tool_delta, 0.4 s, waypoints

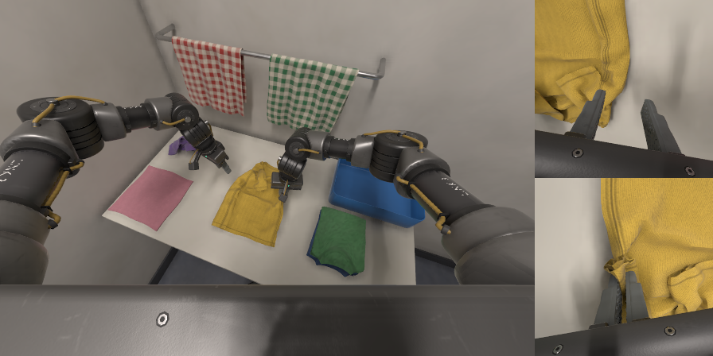R 62 696 400, -8 99 9, -100 -8 2, 7. L -173 622 469, 23 97 6, -76 14 63, 44. Base. Head 0 56. Camera 758, 0 83 56, 100 0 0

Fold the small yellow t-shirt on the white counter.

R500473499493498473499 L481466523496503494500 B500500500
